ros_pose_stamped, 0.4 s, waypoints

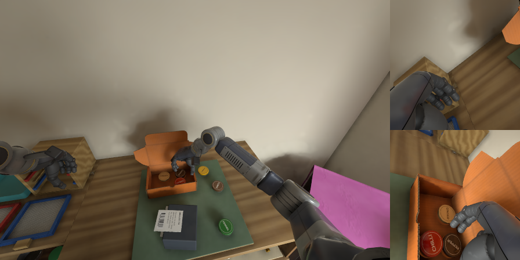R 582 -56 114, 0 1 -100, 53 85 1, 60, tips 15 9 125, 24 84 126, 6 84 126, -10 41 61, -22 40 55. L 517 329 239, 0 0 -100, -100 0 0, 47, tips 15 -17 124, 21 -78 125, 4 -79 125, -12 -78 122, -28 -80 109. Base. Camera 121 -15 645, 81 -16 -56, -19 -98 0
right_pose: {position: {x: 0.5823, y: -0.0560, z: 0.1141}, orientation: {x: -0.277, y: -0.961, z: -0.006, w: 0.003}}
right_gripper: {position: 0.0603}
right_thumb: {thumb_x: 0.0151, thumb_y: 0.0090, thumb_z: 0.1246}
right_index: {index_x: 0.0237, index_y: 0.0841, index_z: 0.1255}
right_middle: {middle_x: 0.0059, middle_y: 0.0844, middle_z: 0.1255}
right_ring: {ring_x: -0.0098, ring_y: 0.0407, ring_z: 0.0613}
right_little: {little_x: -0.0217, little_y: 0.0401, little_z: 0.0550}
left_pose: {position: {x: 0.5168, y: 0.3286, z: 0.2387}, orientation: {x: 0.707, y: -0.707, z: 0.000, w: 0.002}}
left_gripper: {position: 0.0467}
left_thumb: {thumb_x: 0.0152, thumb_y: -0.0170, thumb_z: 0.1241}
left_index: {index_x: 0.0209, index_y: -0.0782, index_z: 0.1251}
left_middle: {middle_x: 0.0041, middle_y: -0.0792, middle_z: 0.1249}
left_ring: {ring_x: -0.0124, ring_y: -0.0780, ring_z: 0.1217}
left_little: {little_x: -0.0275, little_y: -0.0798, little_z: 0.1093}
base: {forward: 0.0000, left: 0.0000, turn_left: 0.000}

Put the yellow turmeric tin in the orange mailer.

right_pose: {position: {x: 0.5861, y: -0.1105, z: 0.1191}, orientation: {x: -0.499, y: -0.865, z: -0.038, w: 0.020}}
right_gripper: {position: 0.0608}
right_thumb: {thumb_x: 0.0148, thumb_y: 0.0091, thumb_z: 0.1245}
right_index: {index_x: 0.0237, index_y: 0.0840, index_z: 0.1255}
right_middle: {middle_x: 0.0059, middle_y: 0.0847, middle_z: 0.1255}
right_ring: {ring_x: -0.0099, ring_y: 0.0407, ring_z: 0.0648}
right_little: {little_x: -0.0205, little_y: 0.0388, little_z: 0.0586}
left_pose: {position: {x: 0.5166, y: 0.3278, z: 0.2390}, orientation: {x: 0.707, y: -0.707, z: 0.000, w: 0.002}}
left_gripper: {position: 0.0275}
left_thumb: {thumb_x: 0.0157, thumb_y: -0.0262, thumb_z: 0.1227}
left_index: {index_x: 0.0209, index_y: -0.0712, index_z: 0.1249}
left_middle: {middle_x: 0.0041, middle_y: -0.0742, middle_z: 0.1247}
left_ring: {ring_x: -0.0124, ring_y: -0.0755, ring_z: 0.1217}
left_little: {little_x: -0.0274, little_y: -0.0764, little_z: 0.1093}
base: {forward: 0.0000, left: -0.0001, turn_left: 0.000}
